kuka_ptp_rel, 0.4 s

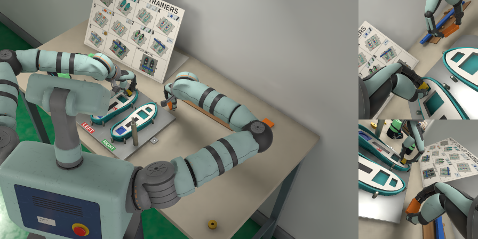R joints 87 73 -67 117 92 -64 51, 534 -151 66, 0 0 -100, 81 59 0, 35, tips 12 15 104, 17 62 105, 3 63 105. L joints 104 50 -84 103 85 -65 73, 563 19 57, 0 0 -100, -86 52 0, 11, tips 13 -25 104, 17 -49 105, 4 -49 105. Torso joints 163. Base. Camera -444 -414 1195, 62 15 -77, 24 -97 1

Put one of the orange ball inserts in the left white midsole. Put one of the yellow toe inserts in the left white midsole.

R: GRIP(20.7)
L: PTP_REL {A1 -0.78, A2 -0.37, A3 -0.22, A4 -0.11, A5 -1.19, A6 0.43, A7 0.29}
L: GRIP(0.0)
